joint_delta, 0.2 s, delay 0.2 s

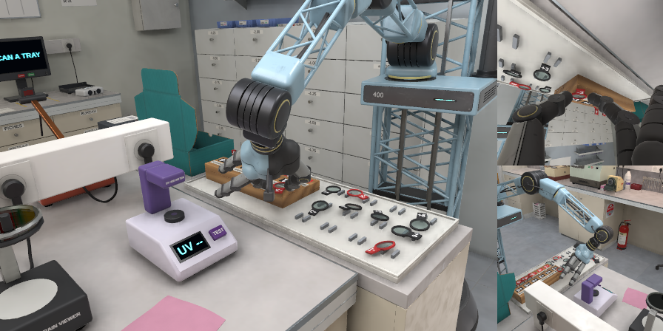R joints -6 65 -2 56 -14 97 67, 787 -17 84, -57 -32 -76, 50 -87 -1, 27, tips 0 -26 176, 30 125 157, 0 24 178, -30 125 157. Torso joints 597. Camera 1427 468 430, -70 -62 -35, -65 76 -5

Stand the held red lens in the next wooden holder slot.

R493514488489504507538501t500499500i500500500m500500500r500500500
